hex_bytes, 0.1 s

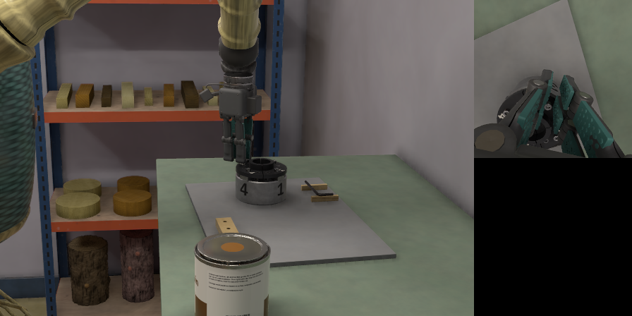R 8 420 1452, 1 100 0, 45 0 89, 13. Base. Camera 517, 0 29 96, 100 -2 0

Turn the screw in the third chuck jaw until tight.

7FD7D48017FE7FF5D4E24800800800
